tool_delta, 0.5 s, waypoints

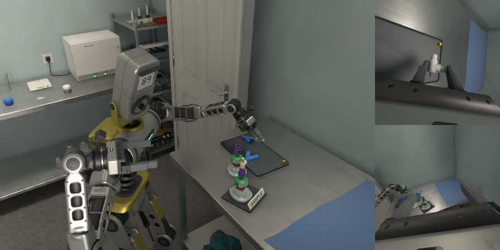R -125 515 723, 96 8 26, 26 -7 -96, 110. L 336 844 1294, 61 74 -29, 27 -54 -80, 43. Base. Camera 981, -1 51 86, 100 3 0

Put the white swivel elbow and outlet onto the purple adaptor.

R500500500 L459544446498473400490
